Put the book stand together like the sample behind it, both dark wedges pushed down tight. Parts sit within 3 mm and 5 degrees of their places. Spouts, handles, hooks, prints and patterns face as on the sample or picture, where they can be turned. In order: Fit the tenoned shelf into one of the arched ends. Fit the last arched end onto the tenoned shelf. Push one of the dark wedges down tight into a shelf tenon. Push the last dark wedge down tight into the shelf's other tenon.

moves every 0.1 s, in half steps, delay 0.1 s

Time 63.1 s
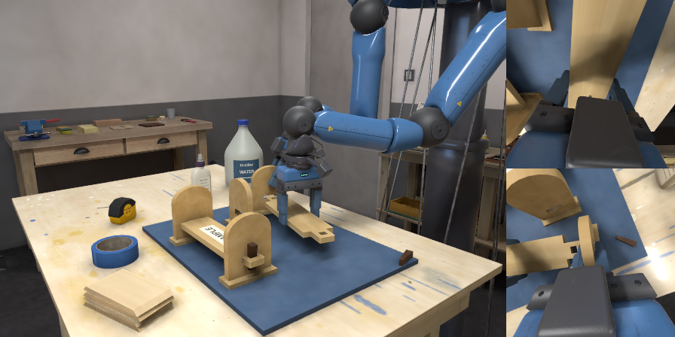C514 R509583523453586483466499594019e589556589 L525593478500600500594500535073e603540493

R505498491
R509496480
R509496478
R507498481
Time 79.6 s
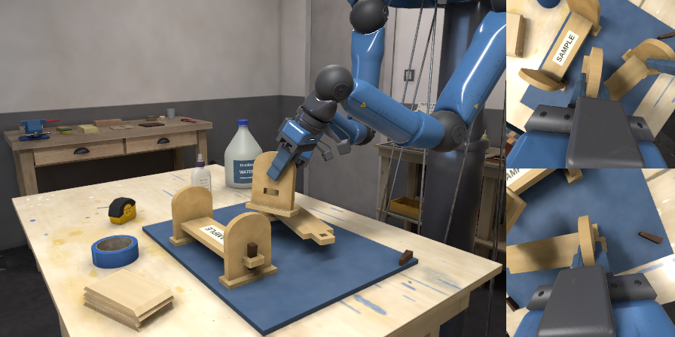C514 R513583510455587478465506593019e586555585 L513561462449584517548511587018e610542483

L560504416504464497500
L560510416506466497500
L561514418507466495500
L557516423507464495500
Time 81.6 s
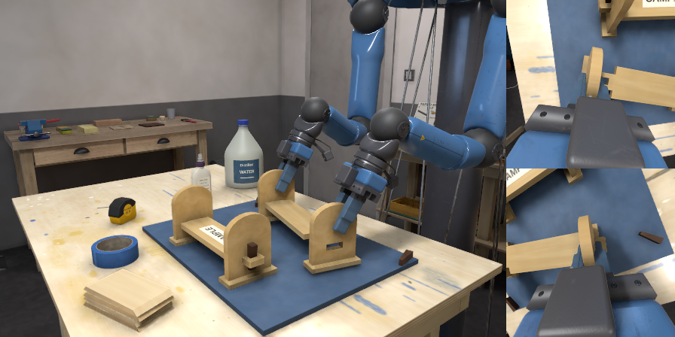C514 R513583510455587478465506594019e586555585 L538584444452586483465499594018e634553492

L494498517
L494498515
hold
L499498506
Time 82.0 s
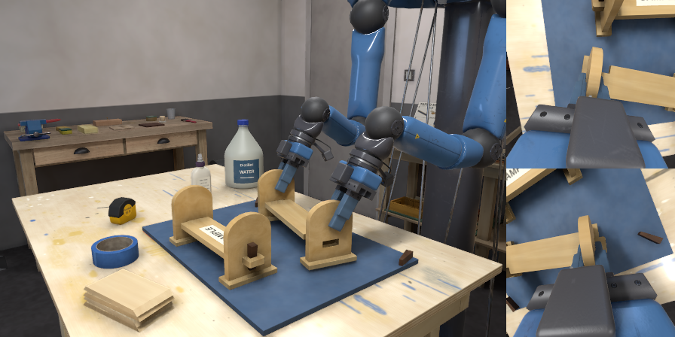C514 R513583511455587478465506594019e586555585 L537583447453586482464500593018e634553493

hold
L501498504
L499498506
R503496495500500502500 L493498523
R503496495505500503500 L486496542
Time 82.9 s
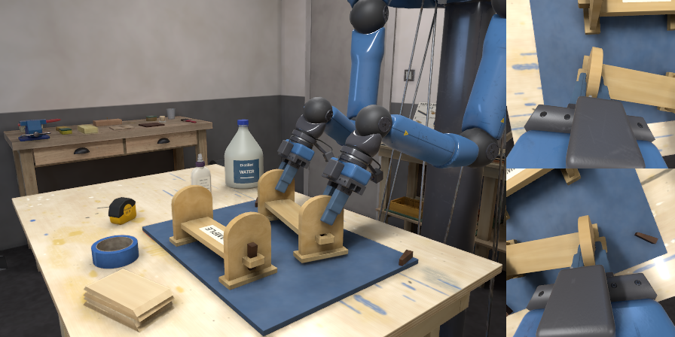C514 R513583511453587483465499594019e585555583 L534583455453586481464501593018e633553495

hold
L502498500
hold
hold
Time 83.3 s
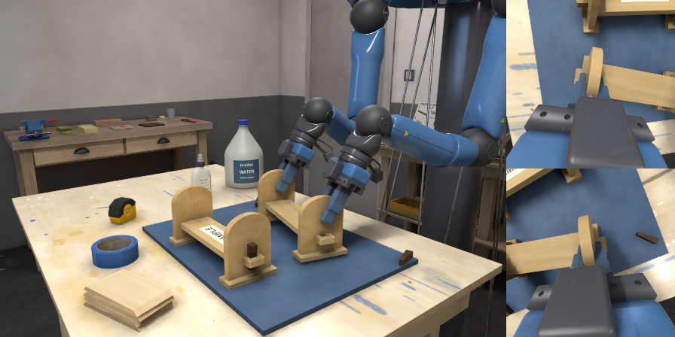C514 R513583510453587483465500594019e585555583 L534583455452586482464500593018e634553495

R502506500 L500504502
R502514500498500500516 L500510502502502500516
R502510500 L500508502
hold
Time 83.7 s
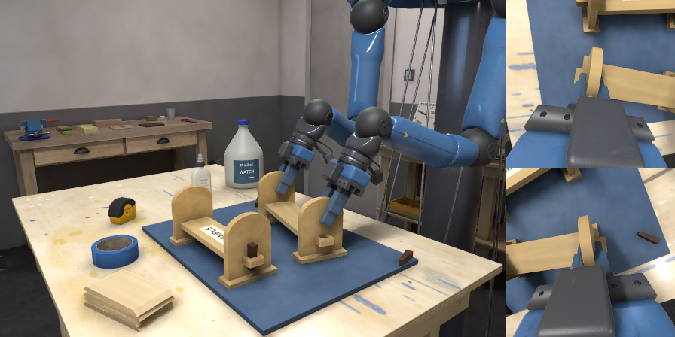C514 R513585510453586482465500594019e586555584 L534585455453586482465500594018e634553495

hold
hold
L502500500
R502496502 L504496501
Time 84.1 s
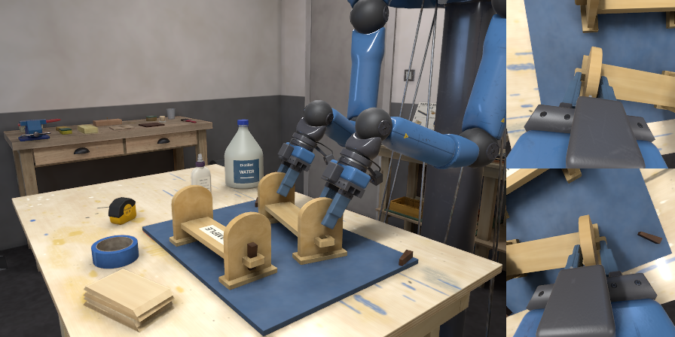C514 R514585510453586482465501594035e586555584 L534585455452586483465499594034e634553495

R517472506 L515474506
R532444511 L530450510
R539426515500496502500 L542432512500498500500
R538426513503492506500 L550426511502496498510
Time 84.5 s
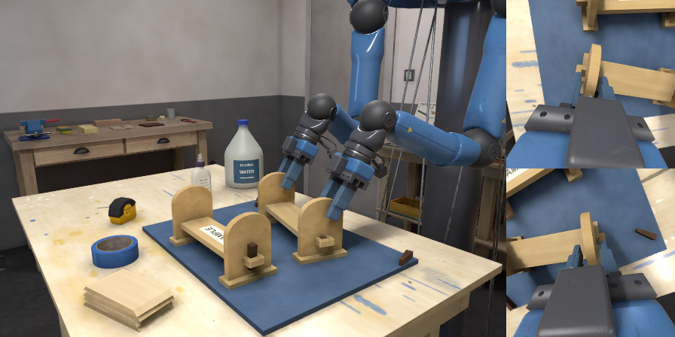C514 R518577511453586481465501594035e587556585 L538577456452586483465499594034e636554496

R526448500506484513500 L554452498507488491500
R510472488509476519500 L554488482512480482500
R502484484509472521500 L551510474515476480500
R499486482507470521500 L549522477515476480500
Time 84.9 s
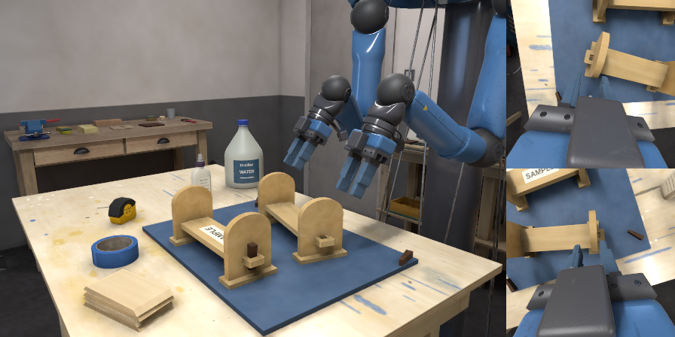C514 R523566511446581478452492587035e588556586 L550569455462591484455497589044e636554494

R501486482507470521500 L546534481515476478500
R504484483509472521500 L546544485515478478500
R506484483509472523500 L546550485515478480500
R504486483507472523500 L548556483513476480500
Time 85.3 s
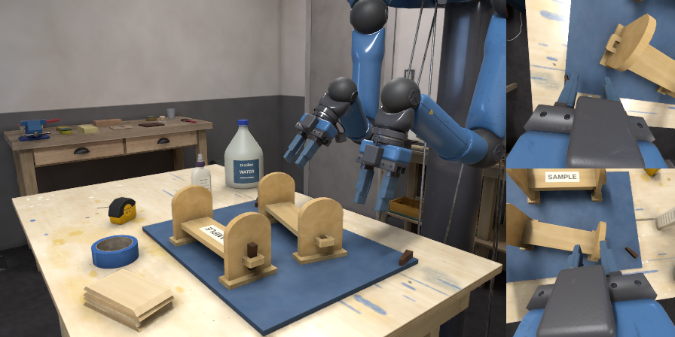C514 R523563507439574470436477573035e590556589 L561578451480597490439496579044e636554493

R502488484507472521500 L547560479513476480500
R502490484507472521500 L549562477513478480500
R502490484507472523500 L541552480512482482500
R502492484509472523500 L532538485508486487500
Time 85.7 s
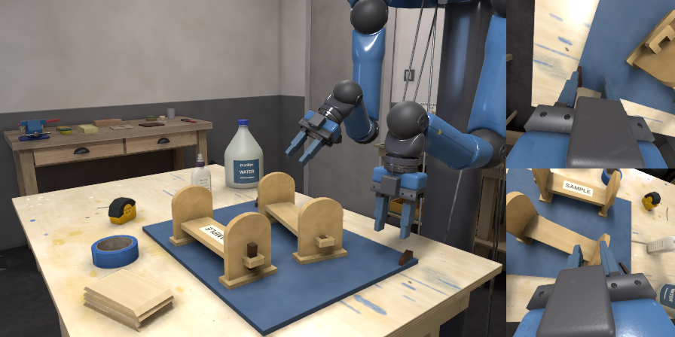C514 R524561503435565461427461556035e592556593 L572592446496600498426498567044e637554491

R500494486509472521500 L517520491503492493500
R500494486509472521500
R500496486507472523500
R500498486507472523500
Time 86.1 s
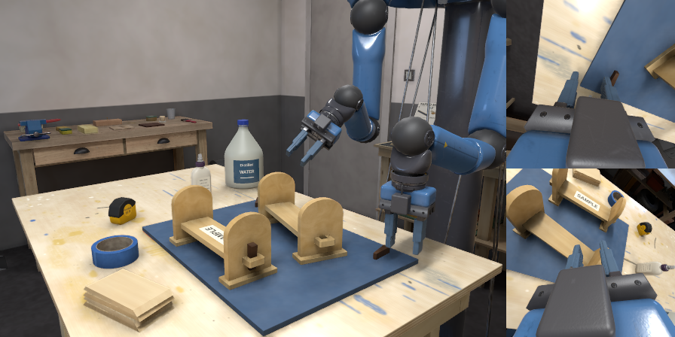C514 R524559500434557451425445536035e593556597 L575595444500600500422500563044e637554491

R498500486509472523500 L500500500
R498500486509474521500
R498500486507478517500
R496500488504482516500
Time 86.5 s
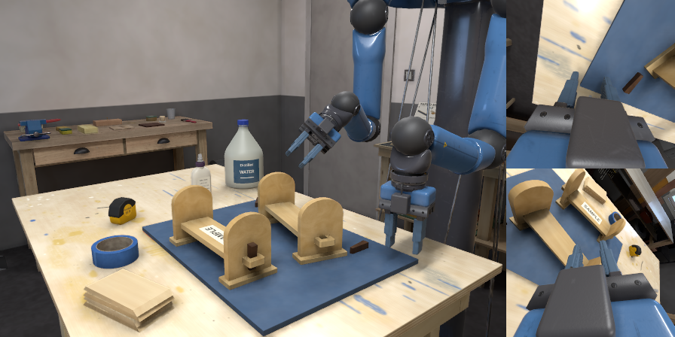C514 R523559496437550441430431517035e595555599 L575595444500600500422500563044e637554491

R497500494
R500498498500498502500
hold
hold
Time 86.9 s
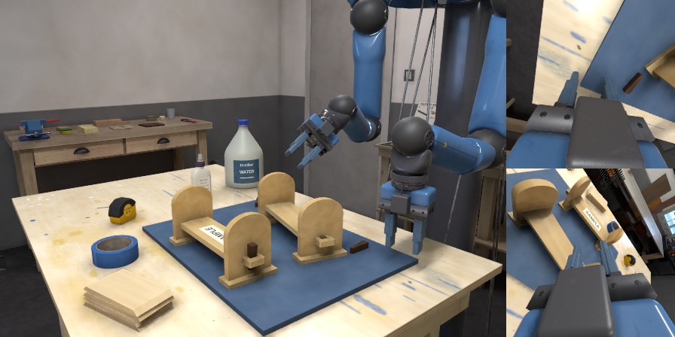C514 R523559495438547438433427512035e595555599 L575595444500600500422500563044e637554491

L484498513498504510500
L466498527495508519500
L455496535492512525500
L449496540490514530500
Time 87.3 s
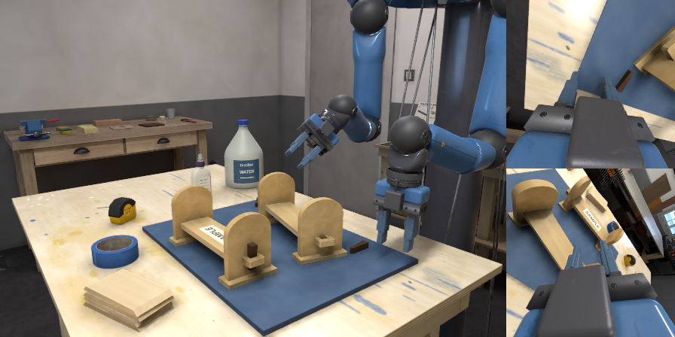C514 R523559495438547438433427512035e595555599 L568595449488599497426493567044e640554494

L446494542491514532500
L445496540490512530500
L454510531491510524500
L462524520494508517476
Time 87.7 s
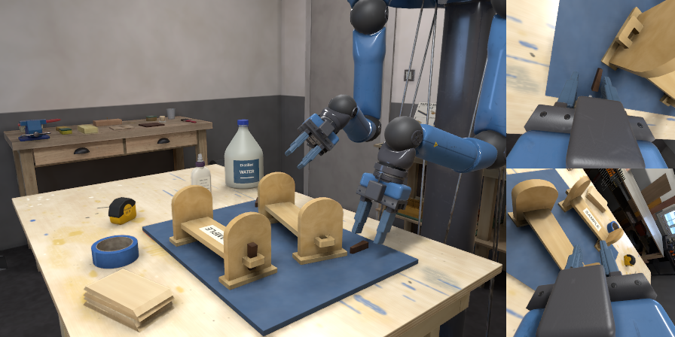C514 R523559495438547438433427512035e595555599 L557595458467594492436484575044e646555499

L473534506498504510500
L482536499
L490522499
hold
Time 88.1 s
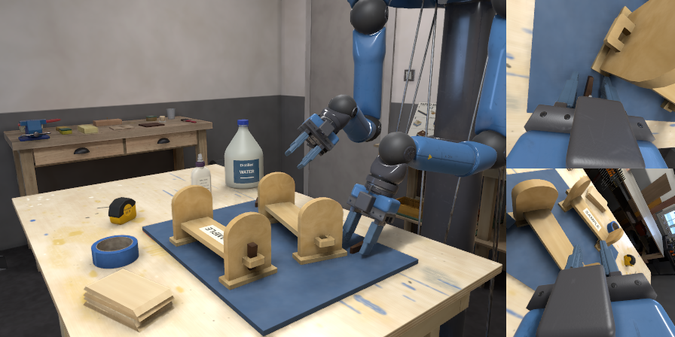C514 R523559495438547438433427512035e595555599 L552602458462592491438482576032e646555499

hold
L500500500500500500480
hold
hold
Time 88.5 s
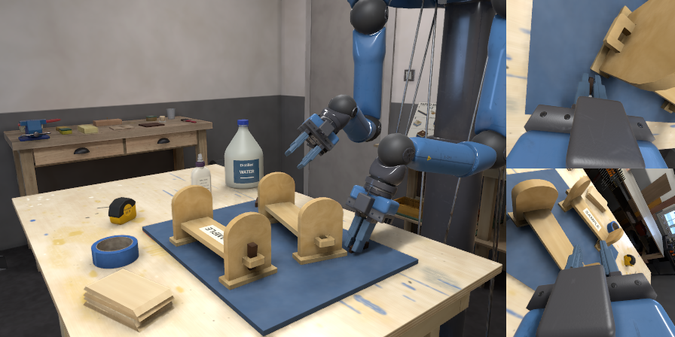C514 R523559495438547438433427512035e595555599 L552602458462592491438482576009e645555499

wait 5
L500500498
L500502498
hold
hold
R500498500499496508500 L495474509502502498500
R498494498497492519500 L491448522501506494500
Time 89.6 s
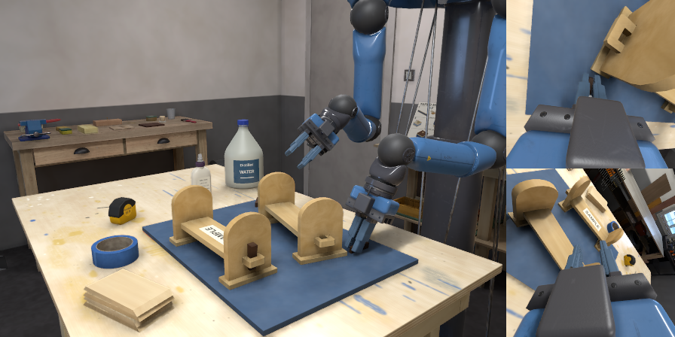C514 R523559495437547438433426512035e595555600 L552602459463592492438482576009e645555499

R498492500496490525500 L480438545502510488500
R498490500494488527500 L467442565506512483500
R496490501494486529500 L451444566511510480500
R498490502496488529500 L437450556517508477500
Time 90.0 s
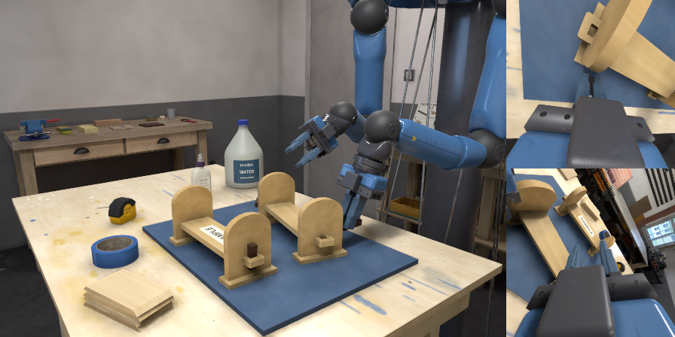C514 R523557495435532431448415509035e598554605 L547588469472596497442485580009e633553496

R504486514504488526500 L425456537521504475500
R505484519513490518500 L416458520523502474500
R497492505523492507500 L417456510521506475500
R487500484528494496500 L420456504519512475500
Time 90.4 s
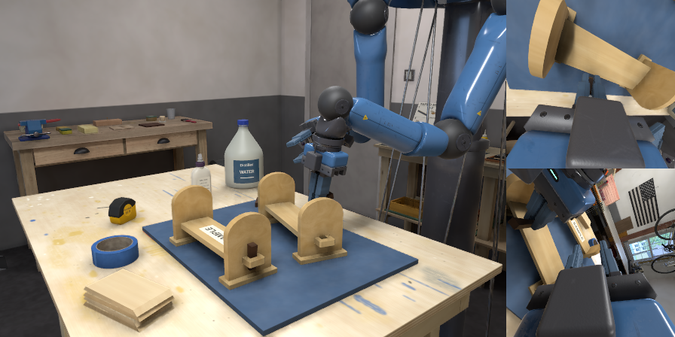C514 R523555498437526427462408500035e600554607 L529579477491599513442484580009e605541489

R486504474527494492500 L430460502517512477500
R488504475525494490500 L437466501513510482500
R489504479523494491500 L445470500512508484500
R489502481521496493500 L458474500510506486500
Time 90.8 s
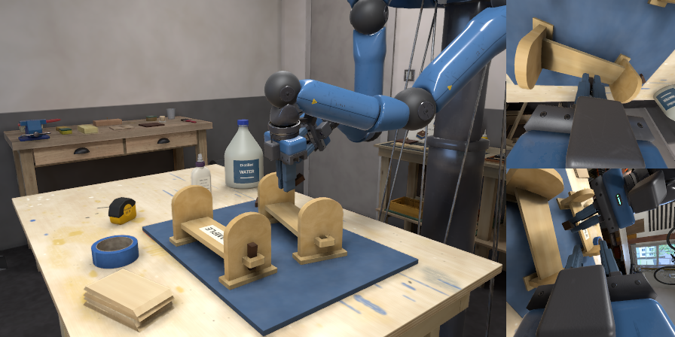C514 R520555492442544431457412480035e594556596 L514570477509597524446484583009e583520484

R489502481521496493500 L466480501508506489500
R491502481521496493500 L478486501505504491500
R491502483519496493500
R494502487513496494500
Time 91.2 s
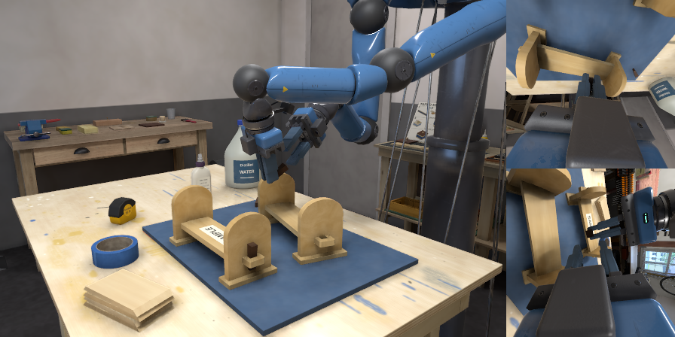C514 R517556488447558438453419465035e587556585 L507566478518594529448484584009e574504481

hold
R500498500502500500500
hold
hold
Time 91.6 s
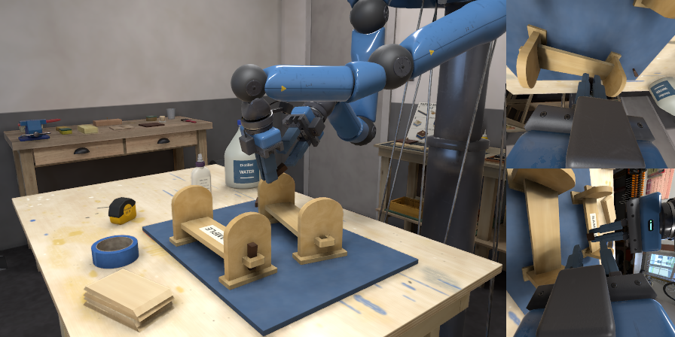C514 R517556487449561440452422460035e586555583 L507566477518594529448484584009e574504481

R492508489504502501493
R484516476507504503500 L500500500
R482520472
R483520478502502502500
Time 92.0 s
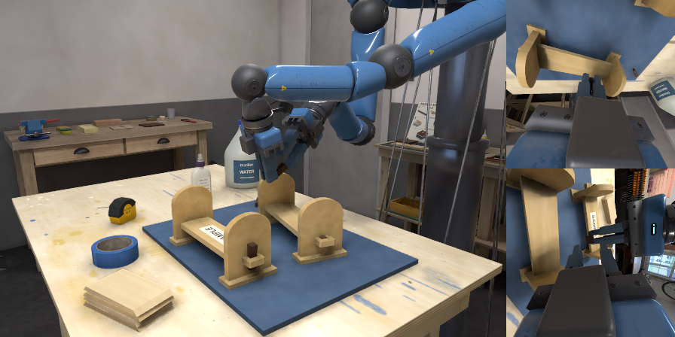C514 R514559484447563442453422459035e583555579 L507566478518594529448484584009e574504481

R490512489
R498502498500500500500
hold
R500498502500500500473
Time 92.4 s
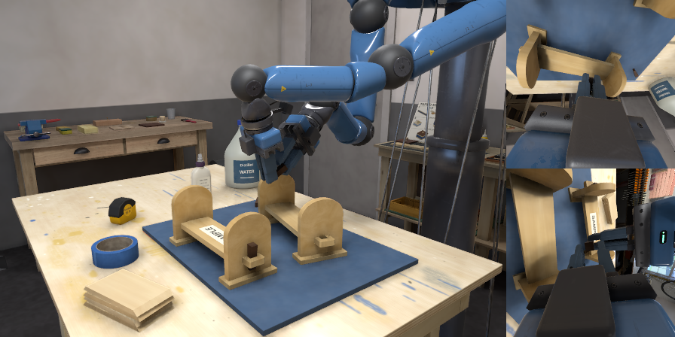C514 R512561482447563443453422458028e583555578 L507566477518594529448484584009e574504481

hold
hold
hold
hold
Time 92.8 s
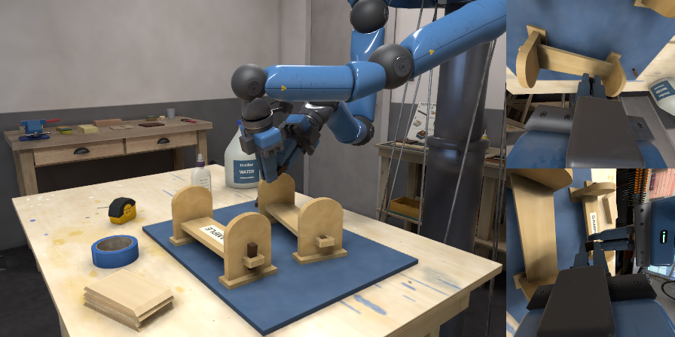C514 R513561482447563443453422458014e583555578 L507566477518594529448484584009e574504481

hold
L500500502500500500513
hold
hold
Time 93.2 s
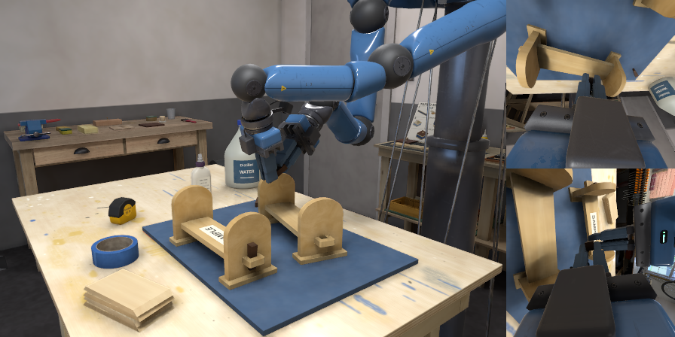C514 R512561482447563443453422458014e583555578 L507566478518594529448484584019e574504481

hold
R502500500 L497482494
L492454487
R502494516501500494500 L491446481496506503512
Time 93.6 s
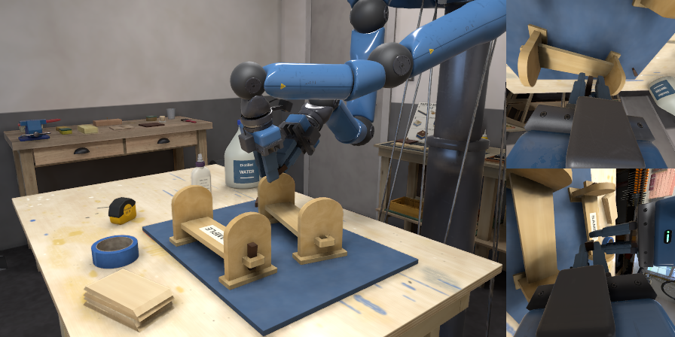C514 R513561482447563443453422458014e583555578 L506562476518594529448484584022e573502481

R502484544502502484500 L496464484489516508500
R505476572504504475500 L499482490481522511500
R505470590508506471500 L501496494479524511500
R507474600507510469500 L501504496478524513500
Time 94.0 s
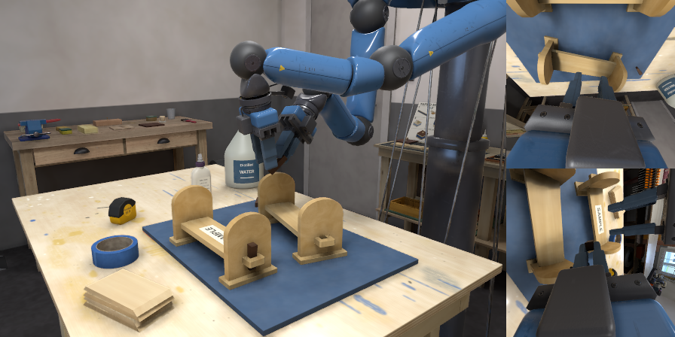C514 R513556496457573447439433458014e582555580 L506557473514598515462491592034e575507483

R511488600508516471500 L501508496478526513500
R509508592510520470500 L503506493479526511500
R505530578510518470500 L501504494480526513500
R496554555506514469500 L499506494478526513500
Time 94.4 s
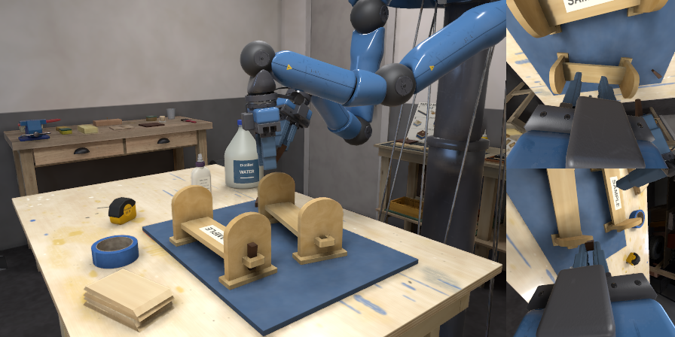C514 R515557516468584456421451464014e583555584 L506558472505600497481504598034e580517489

R484578531499508466500 L499506494477524511500
R480586513497504466500 L499504494479524511500
R480580503496502472500 L499504494480526513500
R489560492497500480500 L501504496479524511500
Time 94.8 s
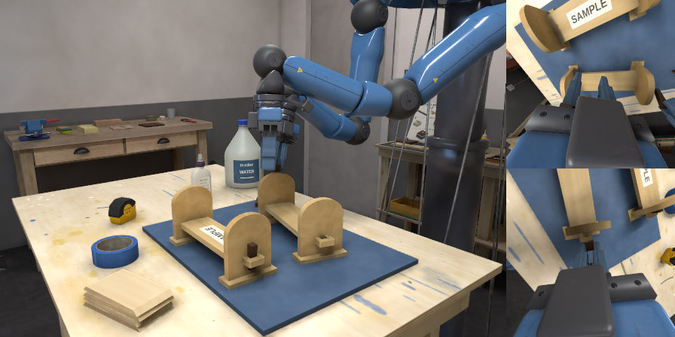C514 R511575520488589455410471468014e581555585 L506559471493598481500519598034e586525493

R501534480499500490500 L502504498483518509500
R507516479 L502502498491512505500
L502500500496506503500
hold
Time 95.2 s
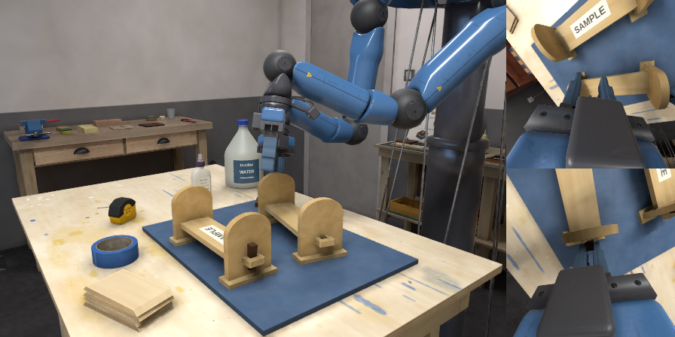C514 R512580516492589455409475468014e580555584 L506560470486595473508528596034e589529495

L498498500
R500500500
R502502500
R504506499500500498500
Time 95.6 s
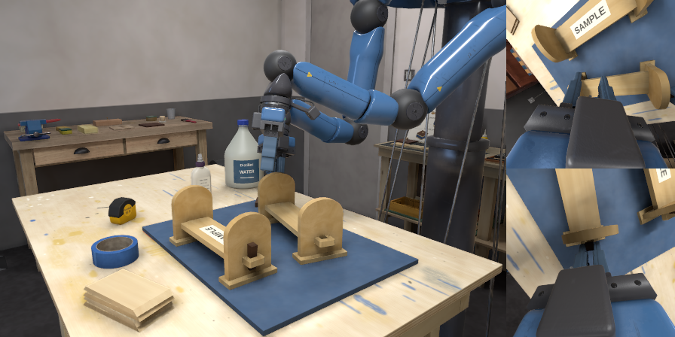C514 R512581516492589455409475468014e580555584 L506560470486595473508528596034e589529495

R506508499
R504508499
R504506501
R504504501500500498500
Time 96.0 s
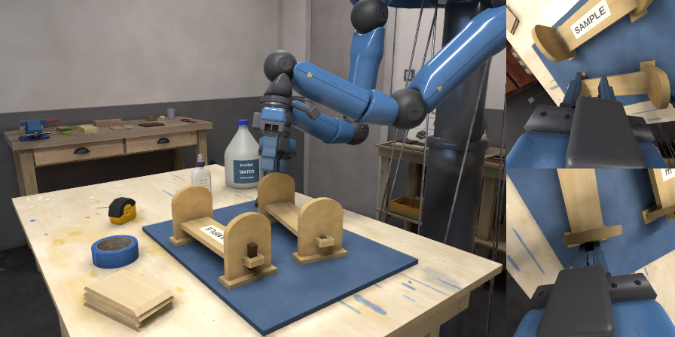C514 R513582516493589454408476468014e581555584 L506560470486595473508528596034e589529495

R500506500502500490500
R493508497509498476500
R491508495512498472500
R491514495510498474500
